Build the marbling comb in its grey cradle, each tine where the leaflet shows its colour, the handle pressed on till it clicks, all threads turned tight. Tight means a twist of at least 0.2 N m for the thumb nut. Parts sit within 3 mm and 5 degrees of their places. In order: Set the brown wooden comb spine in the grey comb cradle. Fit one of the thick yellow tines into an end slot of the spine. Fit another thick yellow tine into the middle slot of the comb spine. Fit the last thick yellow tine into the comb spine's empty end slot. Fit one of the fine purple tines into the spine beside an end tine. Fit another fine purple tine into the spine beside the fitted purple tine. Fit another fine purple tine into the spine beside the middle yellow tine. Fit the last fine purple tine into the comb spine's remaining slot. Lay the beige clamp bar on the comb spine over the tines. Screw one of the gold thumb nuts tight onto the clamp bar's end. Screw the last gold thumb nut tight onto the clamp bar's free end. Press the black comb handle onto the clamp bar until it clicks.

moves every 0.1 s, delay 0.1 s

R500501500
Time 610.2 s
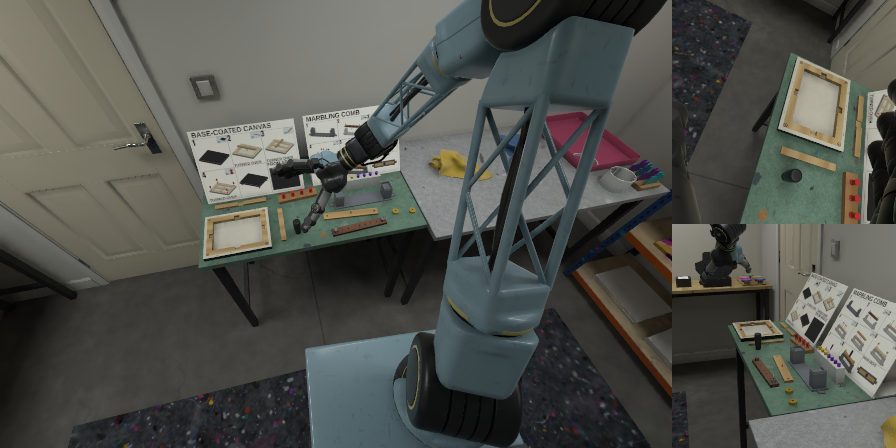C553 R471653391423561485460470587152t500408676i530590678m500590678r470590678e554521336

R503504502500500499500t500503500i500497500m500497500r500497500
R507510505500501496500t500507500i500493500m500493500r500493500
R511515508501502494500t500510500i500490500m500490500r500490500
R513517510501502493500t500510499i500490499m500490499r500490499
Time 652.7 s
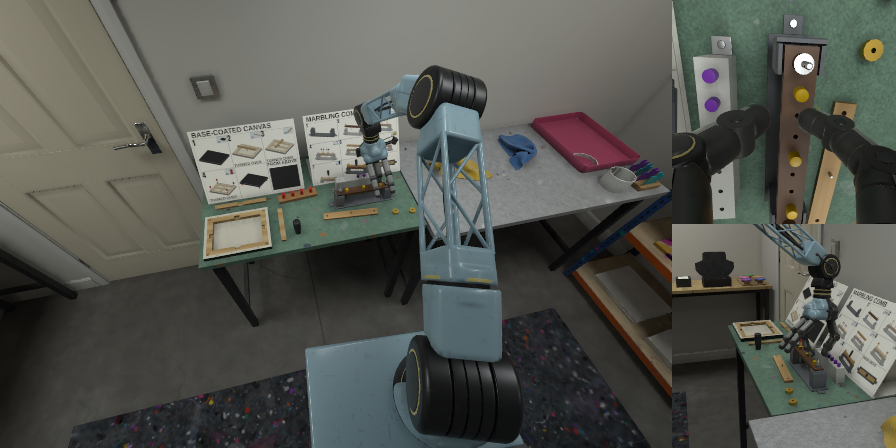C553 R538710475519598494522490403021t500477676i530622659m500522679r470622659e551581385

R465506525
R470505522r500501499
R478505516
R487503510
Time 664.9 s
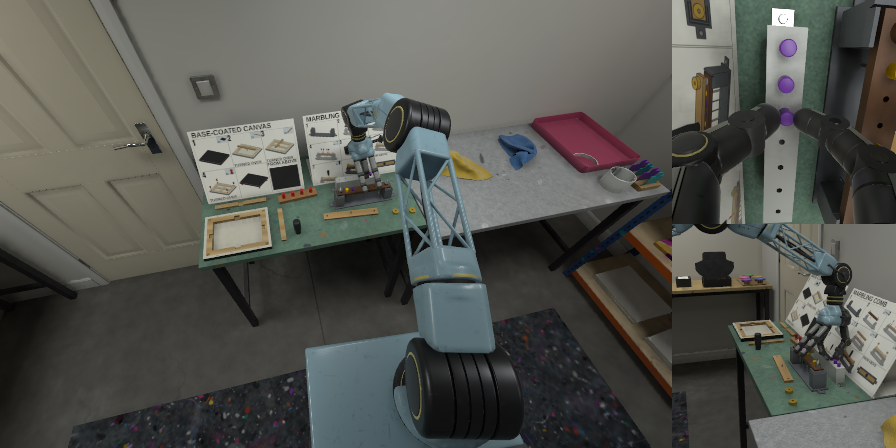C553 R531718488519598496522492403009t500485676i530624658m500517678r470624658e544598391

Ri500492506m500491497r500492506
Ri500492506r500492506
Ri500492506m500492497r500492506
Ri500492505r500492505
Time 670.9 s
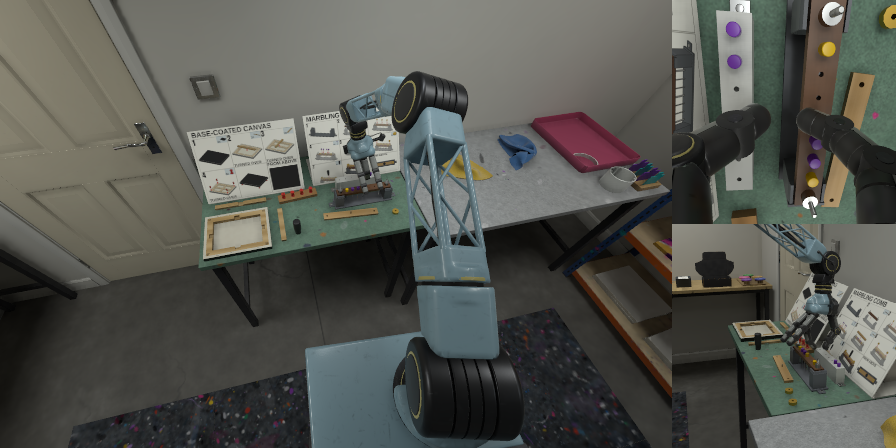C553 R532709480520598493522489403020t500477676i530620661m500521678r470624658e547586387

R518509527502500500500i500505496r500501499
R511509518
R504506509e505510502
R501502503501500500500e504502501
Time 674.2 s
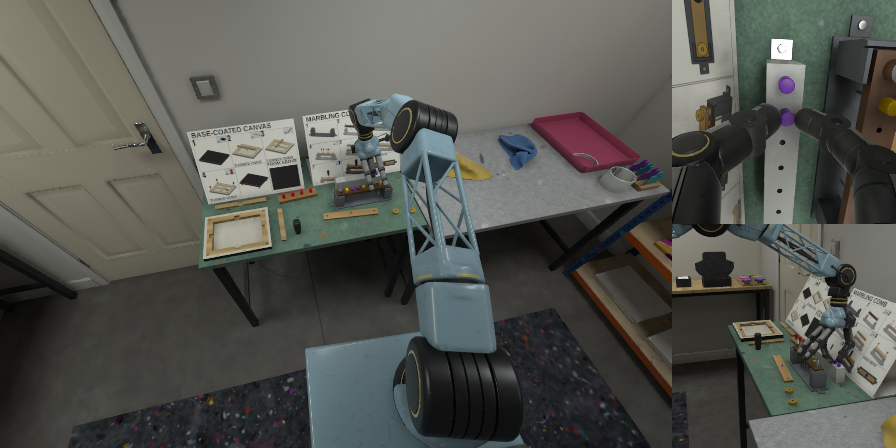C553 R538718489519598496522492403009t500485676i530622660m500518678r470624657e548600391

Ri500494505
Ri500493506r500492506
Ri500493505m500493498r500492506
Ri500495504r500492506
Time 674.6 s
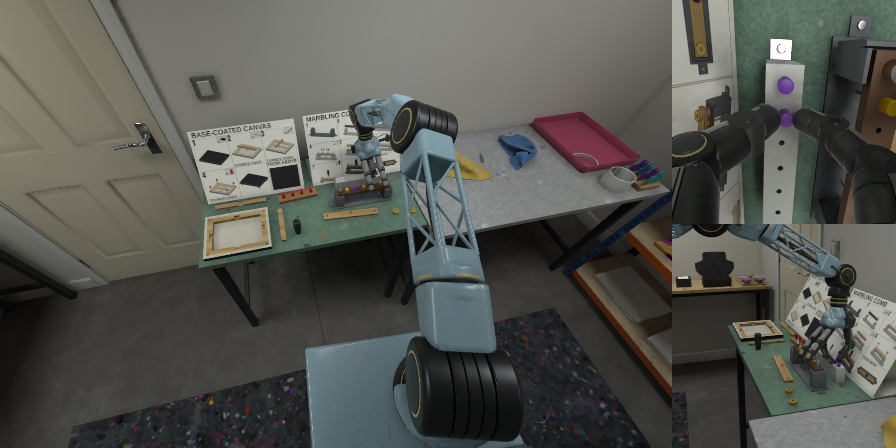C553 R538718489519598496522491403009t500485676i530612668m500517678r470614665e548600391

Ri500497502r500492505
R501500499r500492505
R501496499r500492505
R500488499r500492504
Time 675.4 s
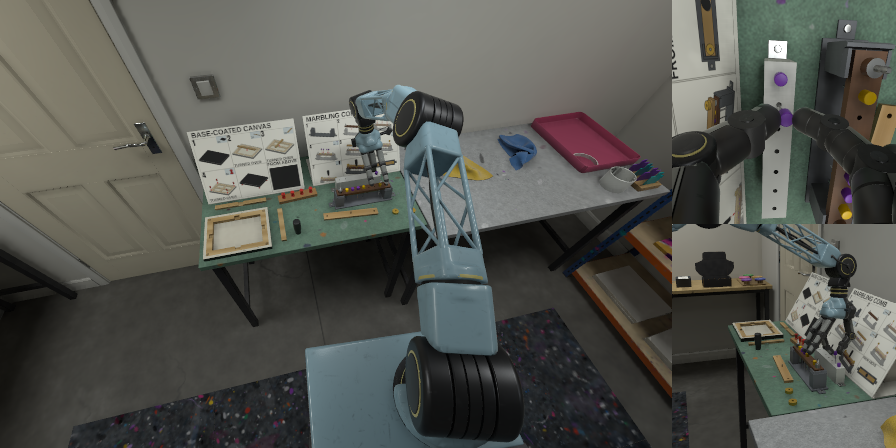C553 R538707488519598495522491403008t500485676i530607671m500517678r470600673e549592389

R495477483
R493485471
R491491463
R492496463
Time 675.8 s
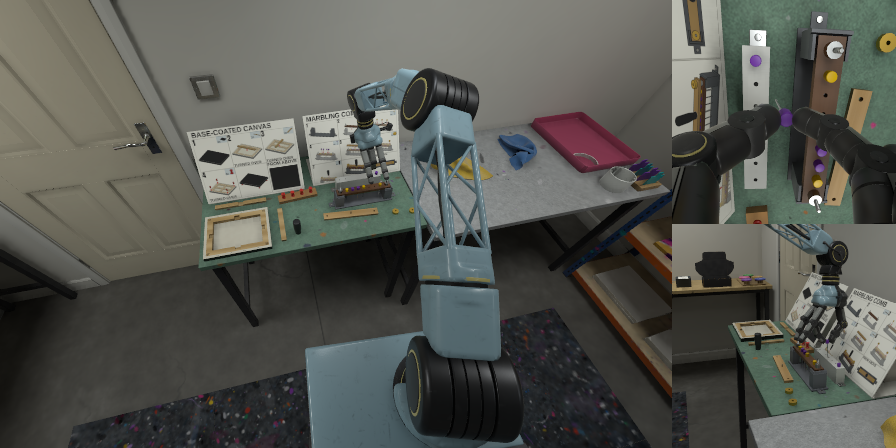C553 R534699476519598496522492403008t500485676i530607671m500517678r470600673e550576384

R495500467
R499502476
R501502485
R501502493
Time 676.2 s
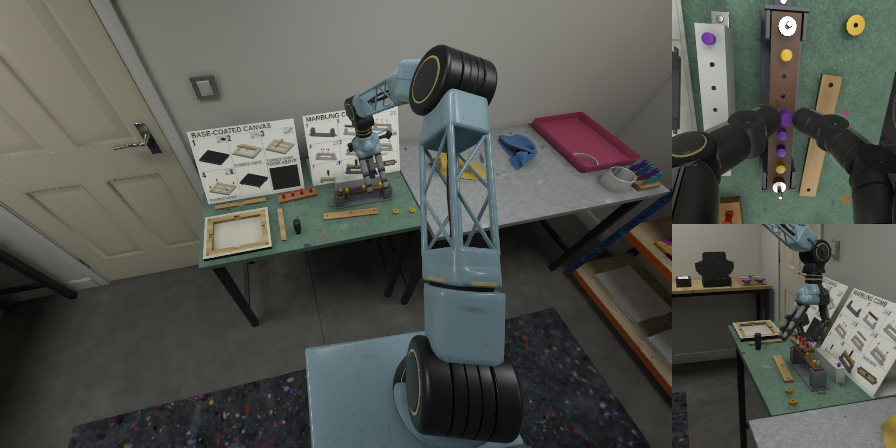C553 R534699467519598496522491403008t500485676i530607671m500517678r470600673e551568379

hold
hold
hold
R501502502498500500500
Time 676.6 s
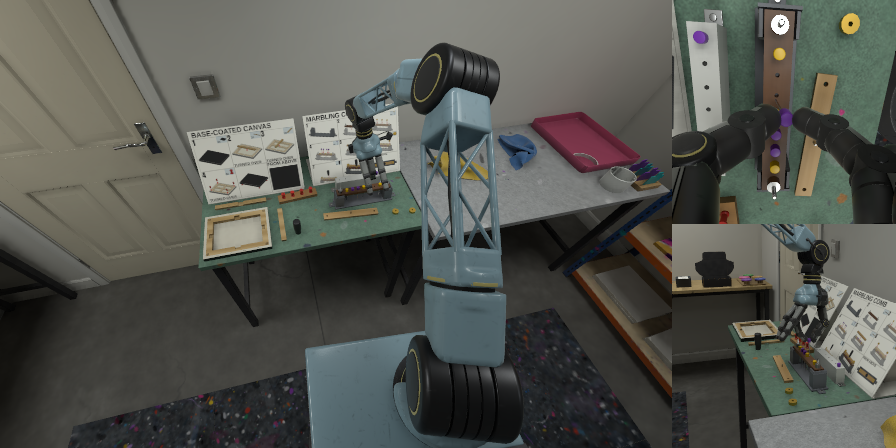C553 R534699466519598495522491403008t500485676i530607671m500517678r470600673e552567379

R501503503496500499500
R501504503495500499500
R501505503496500499500
R501506502
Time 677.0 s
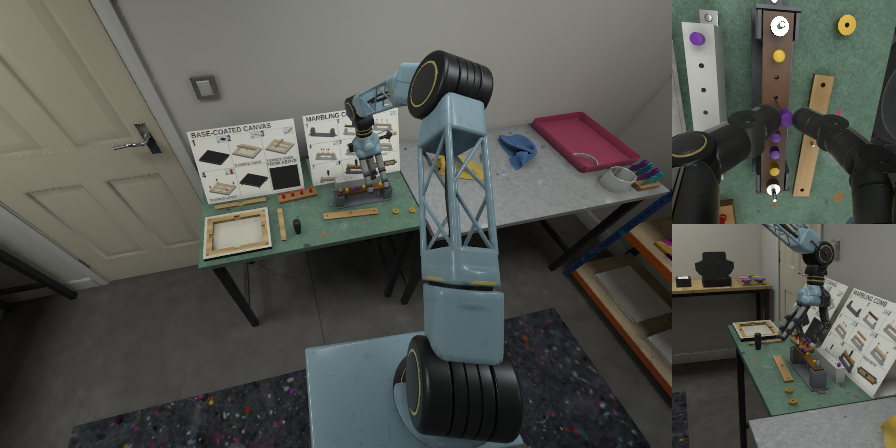C553 R535700467520597489522485403008t500485676i530607671m500517678r470600673e551572382

R500508501
R500512500
R500515500
R500519500
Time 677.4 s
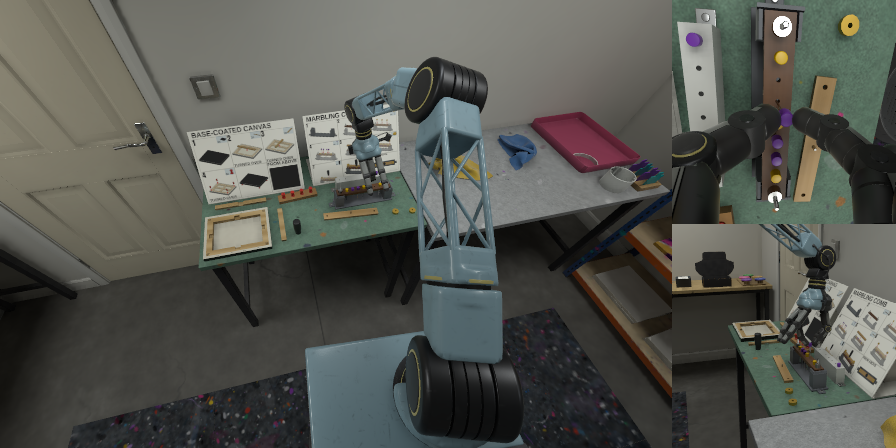C553 R535705468520597489522485404008t500485676i530607671m500517678r470600673e551576383

R500521499
R500522499
R500519500
R500513500
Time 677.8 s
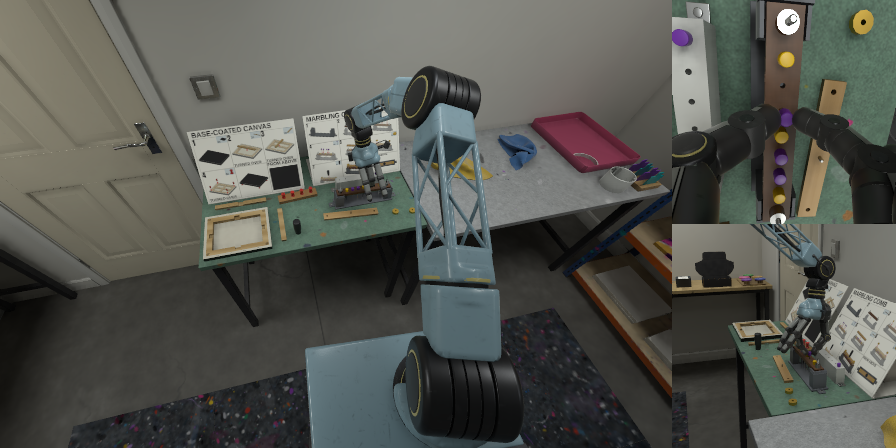C553 R534713468521597489522484404008t500485676i530607671m500517678r470600673e550581385

R500508500
hold
hold
Rt500503499i500503498m500494498
Rt500501500i500501499m500498499
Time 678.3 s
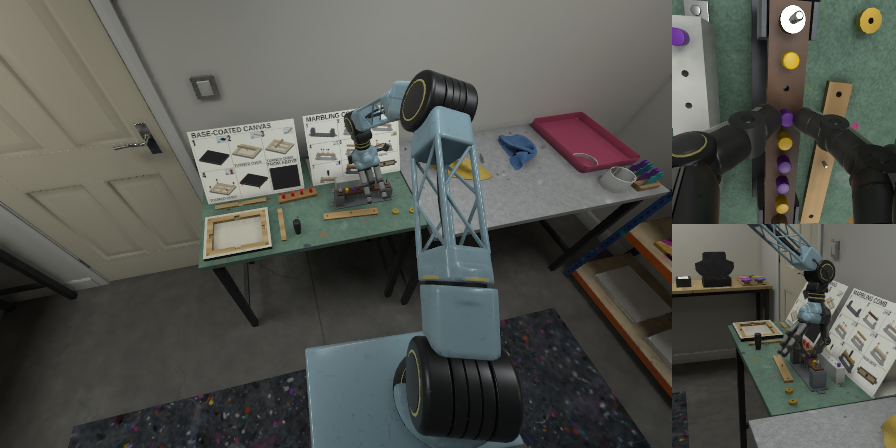C553 R534715468521597489522485404008t500486675i530607671m500517678r470600673e550581386

Rt500499500i500501500m500501500
hold
Rt500498500i500501499
Rm500500499
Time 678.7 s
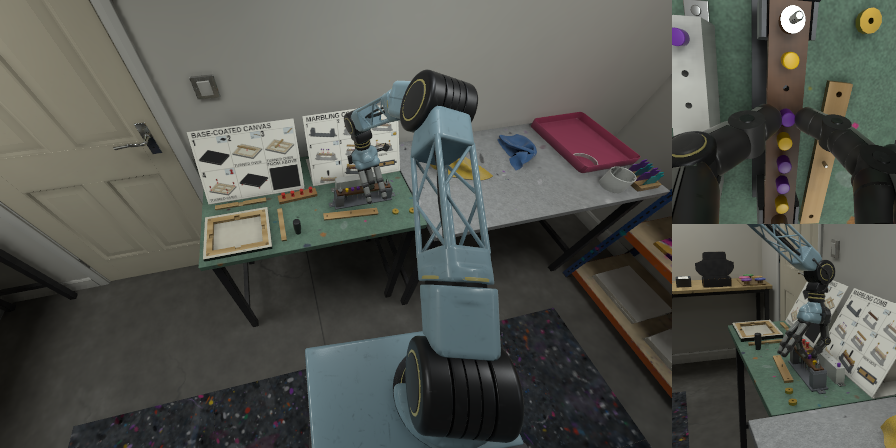C553 R534715468521597489522485404010t500486675i530607671m500520678r470600673e550581386

Rt500495500m500502499
Rt500493501m500504500
Rt500492501m500504500
Rm500502501
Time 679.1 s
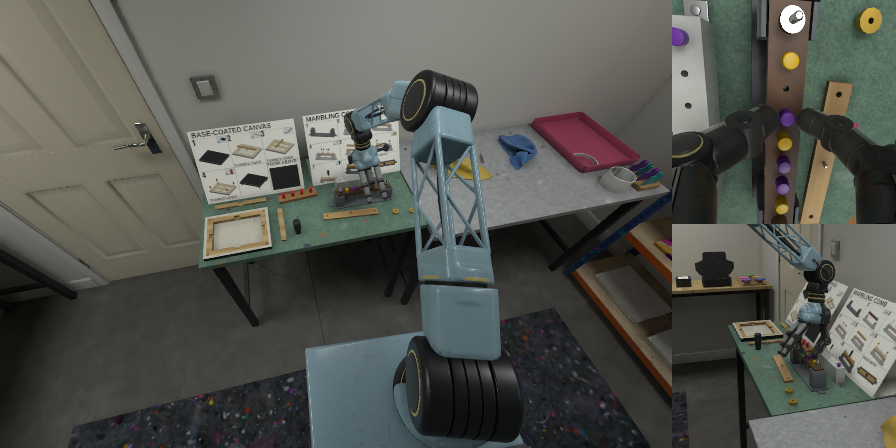C553 R534715468520597489522485404018t500481675i530607670m500522678r470600673e550582386

Rt500495500m500499500
R501496500t500499500
R501490501t500499500i500507496r500510494
R504487507501500501500i500512491r500517490
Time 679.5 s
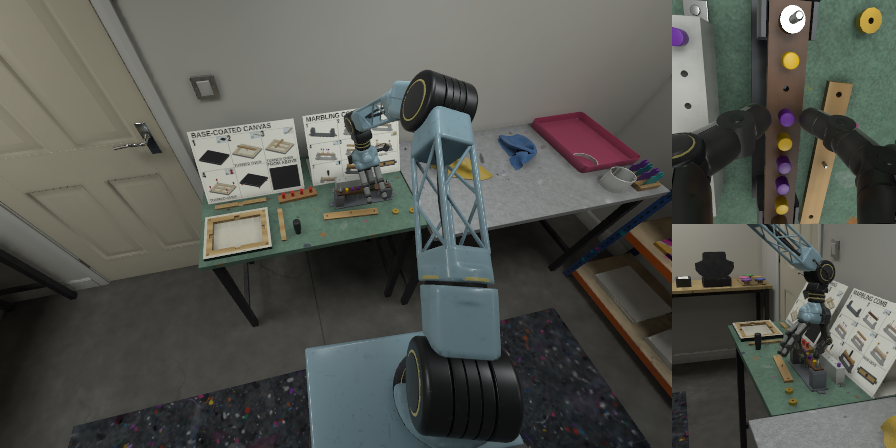C553 R535713468521597489522485404021t500477676i530608670m500522678r470601672e550580385

R507490515i500513490m500499500r500518489
R512496526502500500500i500511491r500515490
R514501533503500500500i500507494r500509493
R515504536503499501500
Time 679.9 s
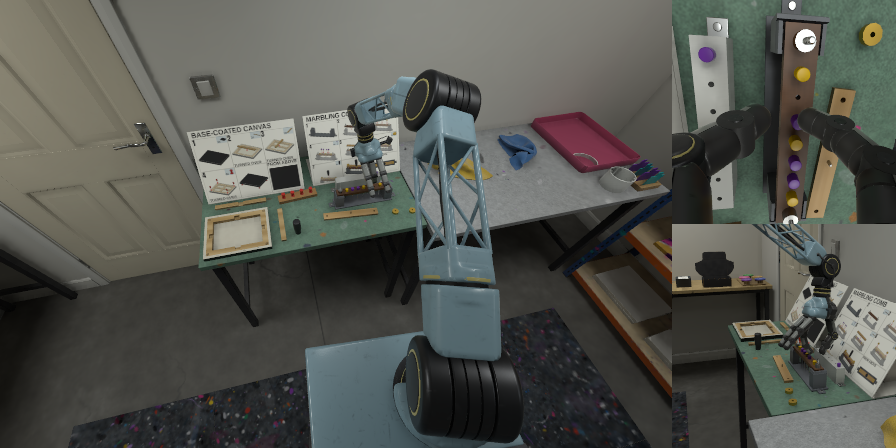C553 R538710476520598491522487403021t500477676i530621660m500521678r470621661e552585387

R515506535503499501500r500503497e510532509
R512506528e511531508
R509504519502500500500i500501499e511522505
R505502510e507510502
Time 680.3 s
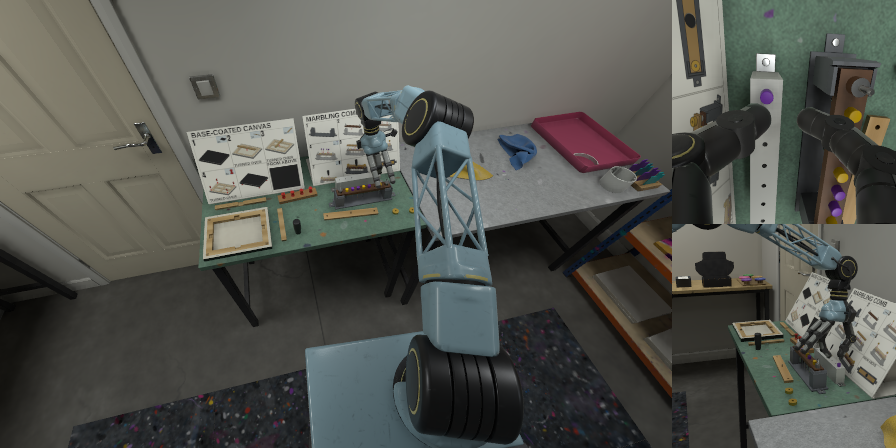C553 R544711489519598494523489403021t500477676i530624658m500521678r470624657e555599390

hold
hold
hold
R500504500
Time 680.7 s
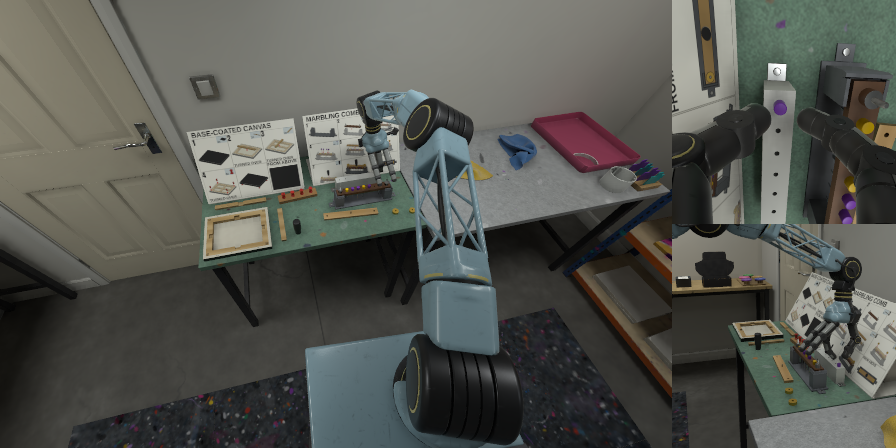C553 R545711491519598495523491403021t500477676i530624657m500521678r470625657e556599391

R500508500501500500500
R500512500
R500512499501501499500
R500512499
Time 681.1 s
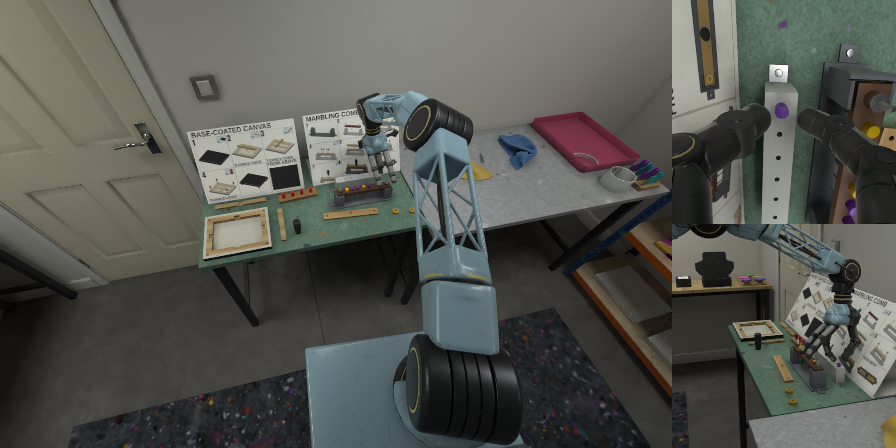C553 R545715491519598496522491403021t500477676i530624657m500521678r470625657e556601391

R499510500
R500508500
R500506500
hold
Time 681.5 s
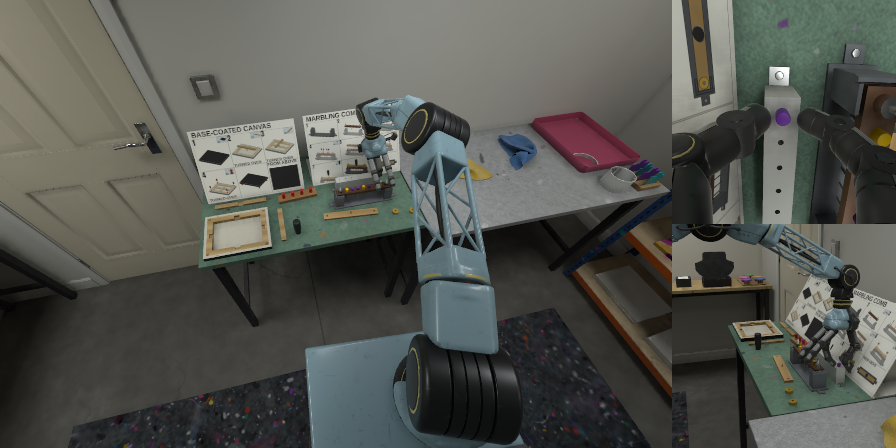C553 R545718491520598496522492403021t500477676i530624657m500521678r470625657e555603391

hold
Rt500501500m500498500
Rt500504500m500495500
hold
Rt500504500m500495500
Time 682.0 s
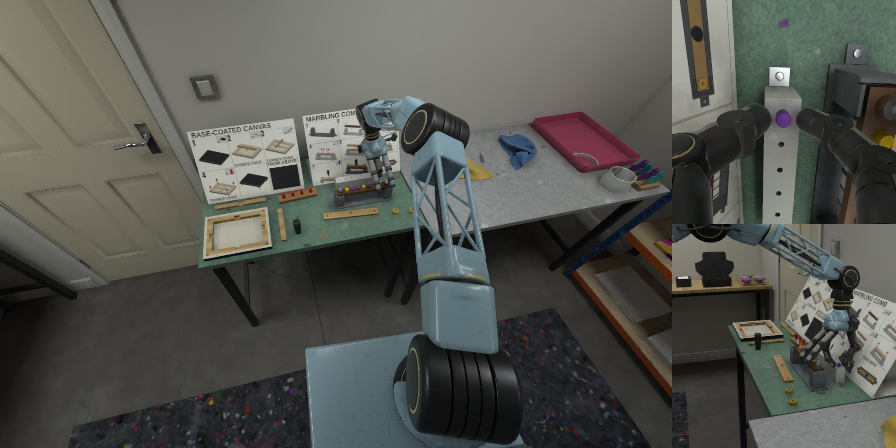C553 R545719491520598496522492403016t500479676i530624657m500518678r470625657e555603391

Rt500505500m500495500
R500501499t500505500m500499500
Rt500506499m500500499
Rt500506499
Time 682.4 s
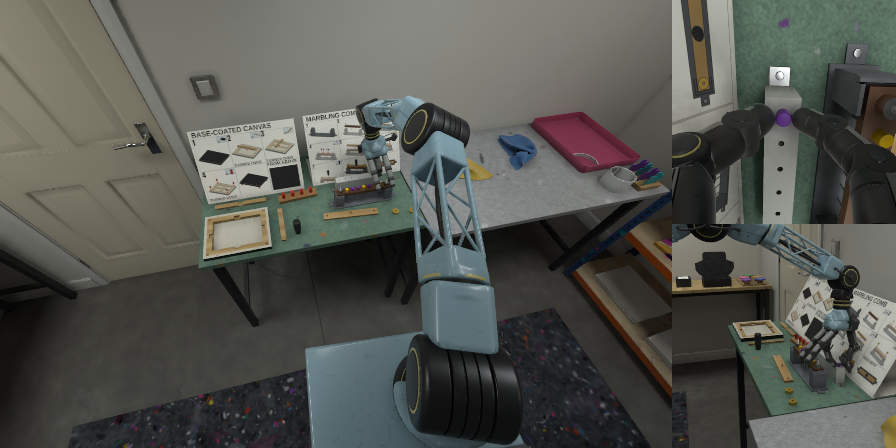C553 R545718491520598496522492403012t500481676i530624657m500517679r470625657e555603391

Rt500506499
Rt500505500
Rt500501499i500499501m500495498r500499501
Rt500503498i500494505m500491497r500493506
Ri500493506
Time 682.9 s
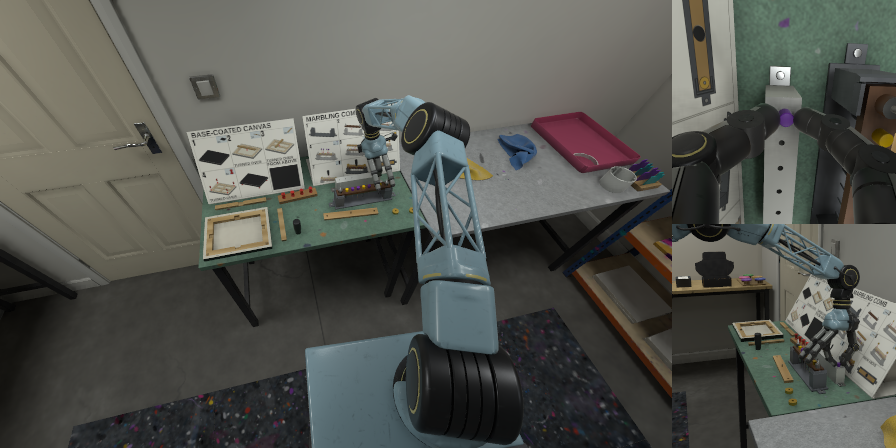C553 R545718491520598496522492403009t500484676i530624657m500517678r470624657e556602391

Rt500504498i500492506r500492506
Ri500492506r500492506
Ri500492506r500492506
Ri500492505r500492505
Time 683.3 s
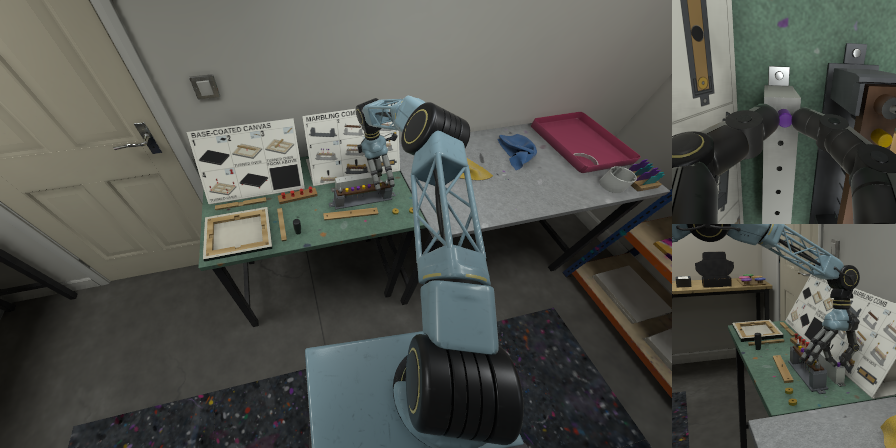C553 R545718491520598496522492403009t500484675i530615665m500517678r470614665e555603391

R500502500i500492505r500492505
R500500500i500492505r500492505
R500496500i500493504r500492504
R500487500i500494504r500494503
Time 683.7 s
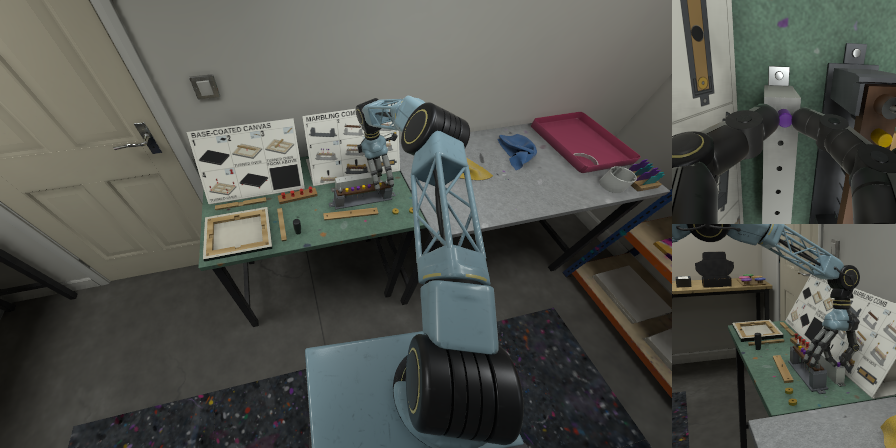C553 R545718490520598496522492403008t500484675i530605671m500516678r470605671e555602391

R500478500t500503500i500498501m500495499r500498501
R500471499i500503498m500496499r500504498
R499469498i500506496r500506497
R497471491t500503499i500507496r500506497
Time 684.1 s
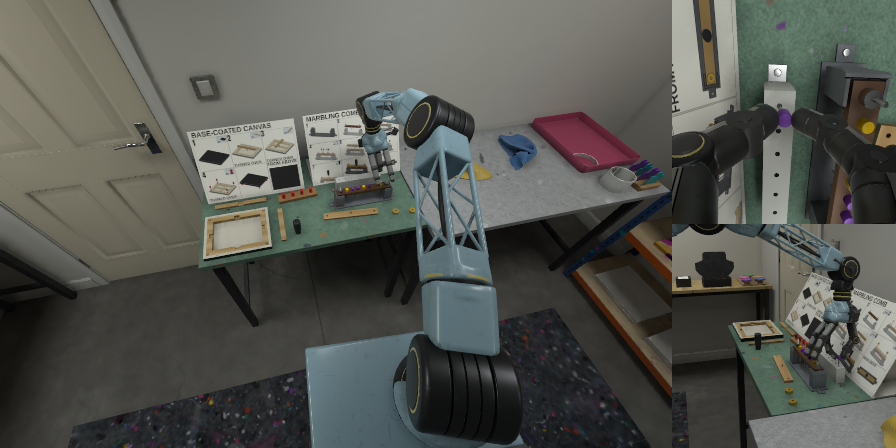C553 R545708490520598496522492403009t500484676i530603672m500516678r470603672e556594389

R494478482r500505497
R491485471
R489492464
R491497462i500501499r500502499
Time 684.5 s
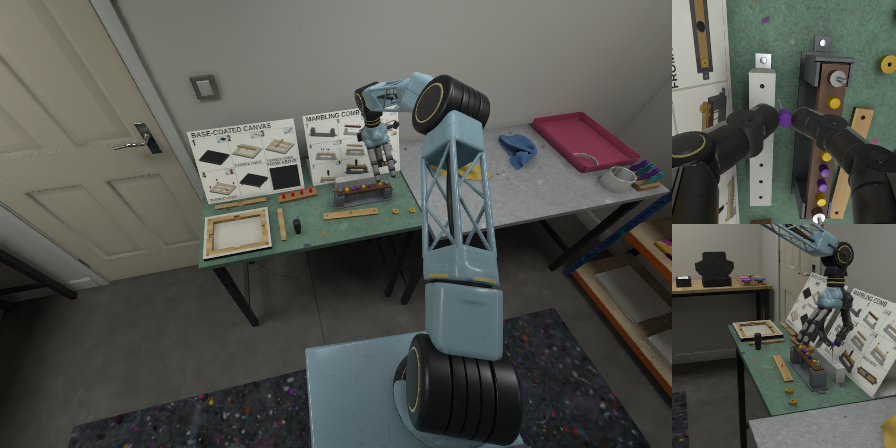C553 R542699481520598497522492403009t500484676i530609669m500516678r470609669e558579384

R494500466
R499502476i500499500m500495498r500499500
R501502486t500505498i500498502m500493498r500497502
R501502494t500503499i500499501m500495499
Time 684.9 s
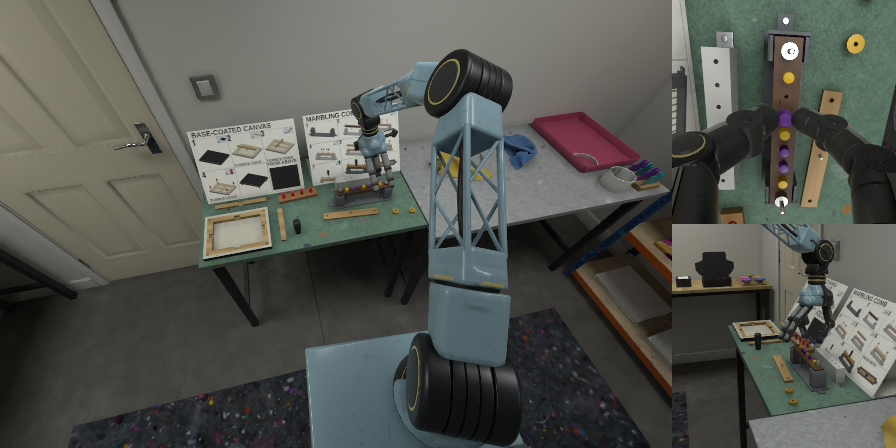C553 R540699468520598497522492403009t500484676i530609669m500516678r470609669e560570380

Rr500501500
Ri500501499m500495498
hold
hold
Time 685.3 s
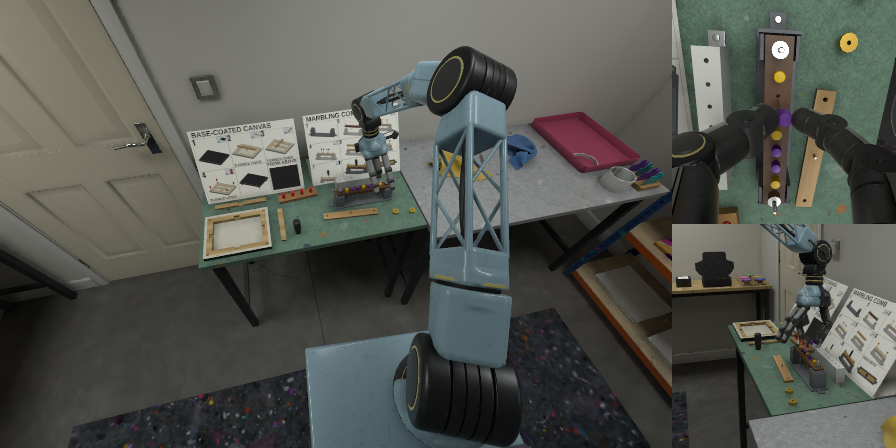C553 R540699468520598496522492403009t500484676i530609669m500516678r470610669e560570379

R501502501498500500500
R501503501497500500500
R502504502497499500500
R501505502498500500500
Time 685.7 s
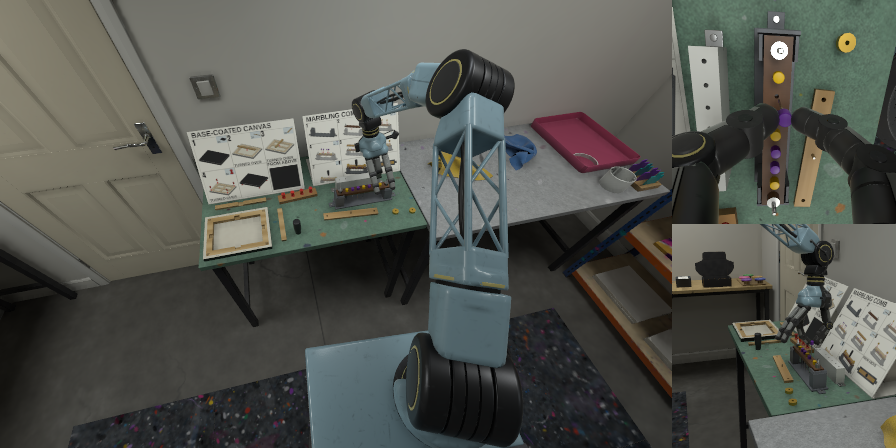C553 R540700468520598493522489403009t500484676i530609668m500516678r470610669e560572381

R501507501
R500509500499500500500
R500511500
R500515500
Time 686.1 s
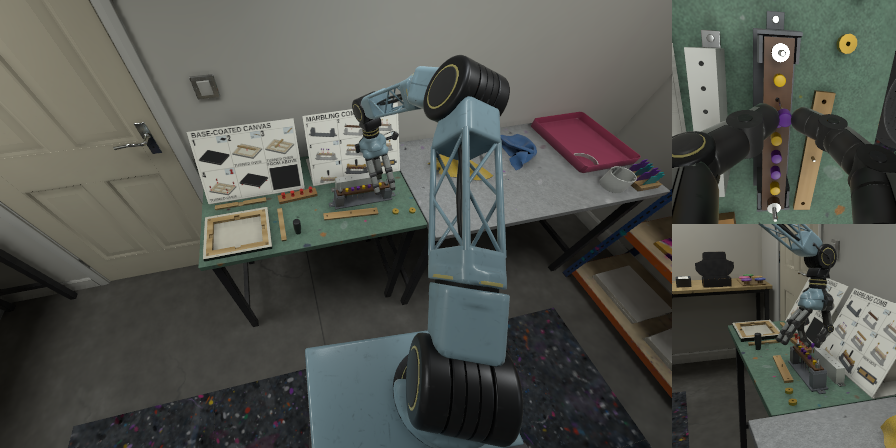C553 R540703469520598491522487403009t500484676i530609668m500516678r470610669e560575382

R500519500
R500522499
R500520500
R501517500
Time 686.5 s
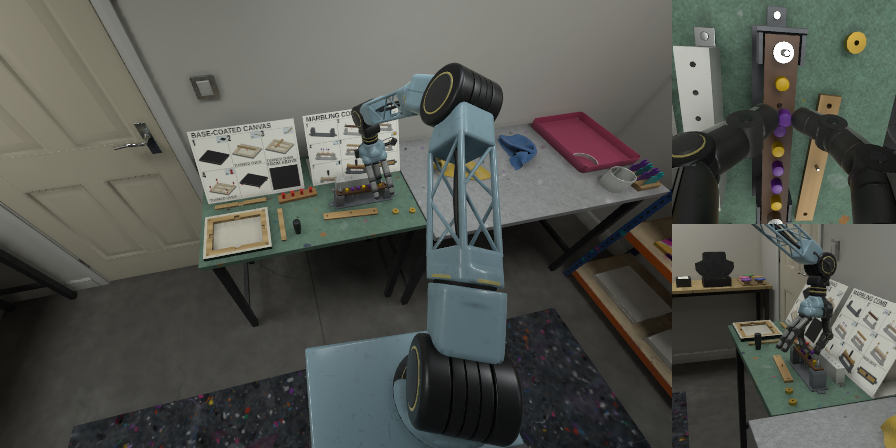C553 R540710468520598491522487403009t500484676i530609668m500516678r470610669e559580384

R501512500
R501508500
R500504500
hold
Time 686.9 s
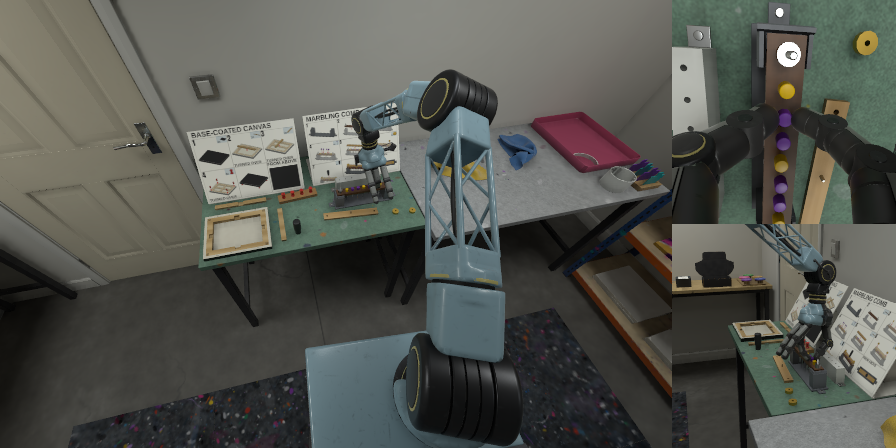C553 R540714469520598491522487403009t500484676i530609668m500516678r470610669e559582385

hold
Rt500502499m500498499
Rt500499500m500499500
Rm500501500
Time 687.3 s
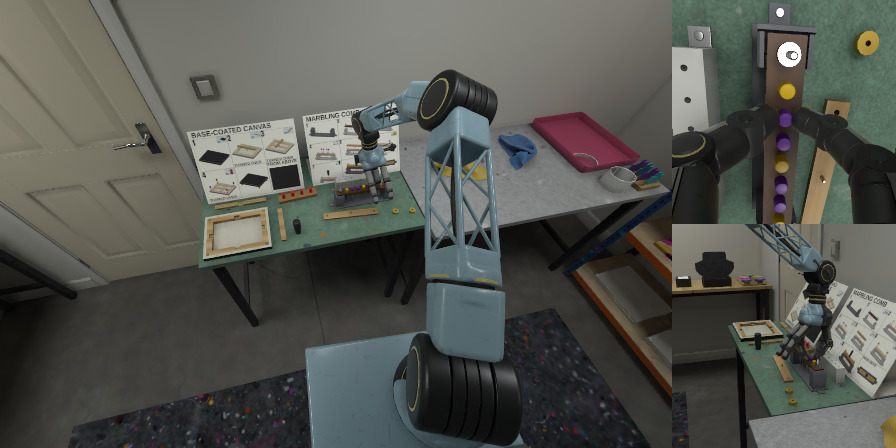C553 R540714469520598492522487403009t500484676i530609668m500517678r470610669e559582385

hold
Rt500498500
Rt500497500m500501499
Rt500493500i500501499m500505499r500501499
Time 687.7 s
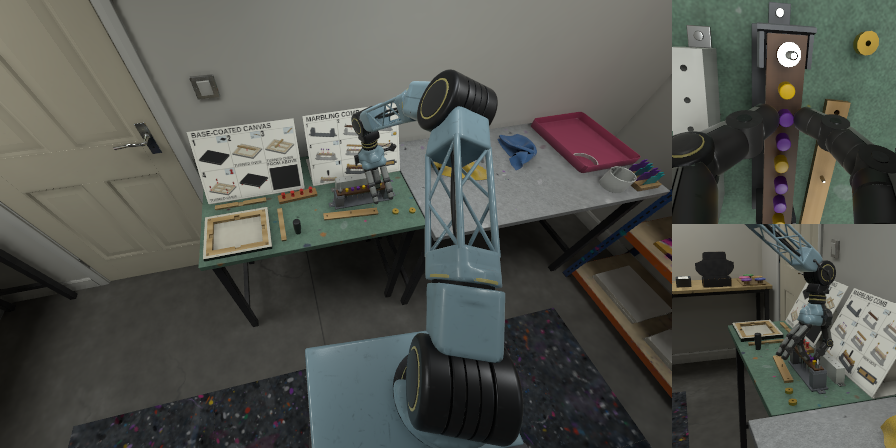C553 R540715468520598492522487403011t500484675i530609668m500518678r470610669e559582385

Rt500491501i500508495r500508494
Rt500491501i500511492m500503500r500511492
Rt500493501i500511492m500500501r500511491
R500498500t500498500i500508494r500508494
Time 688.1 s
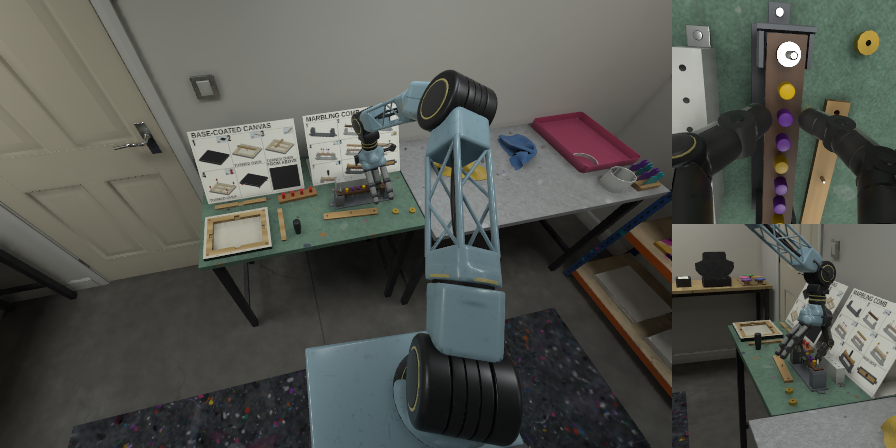C553 R540715468520598491522487403023t500476676i530617663m500522678r470618663e559582385

R500494500t500501500i500505496r500505496
R500490500t500503500m500499500
R500489500i500501499r500501499
R500490500
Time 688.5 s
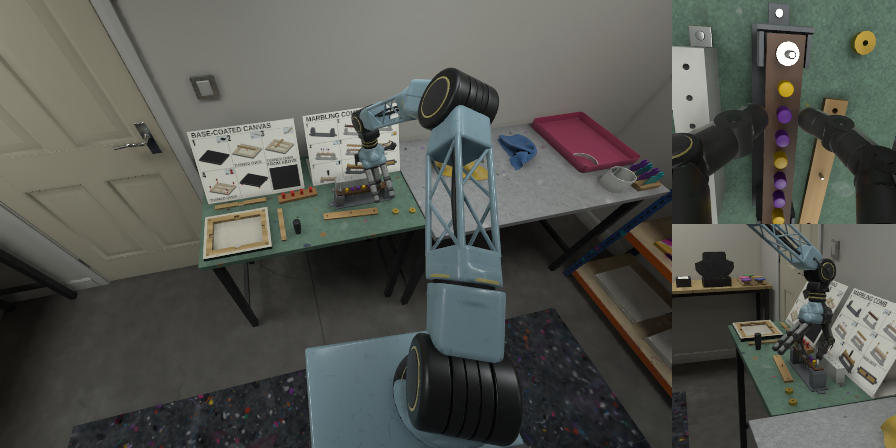C553 R540712468520598492522487403022t500476676i530624658m500521678r470624657e559580384

R501492500i500501499r500501499
R501495500r500503497
R500498500r500503497
hold
